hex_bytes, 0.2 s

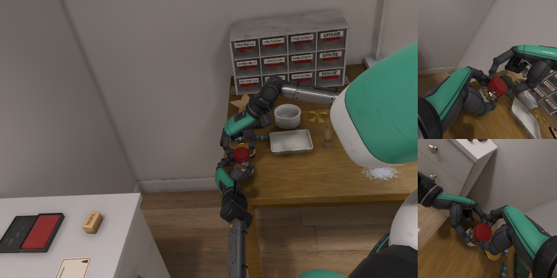R -19 682 779, 0 100 0, -99 0 10, 37, tips 12 18 124, 25 71 125, 7 69 125, -10 43 56, -22 42 51. L -21 723 767, 55 26 79, 82 1 -57, 47, tips 15 -17 124, 23 -79 126, 6 -79 125, -10 -43 56, -22 -42 51. Camera 771, -10 62 78, 99 16 0

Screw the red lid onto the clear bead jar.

7FF7EE8037F3804C98C3C800800800800800800800800800800800800800800800800801801800800800AC080D7EC7FA8028137FA7FB8137F9800800800800800800
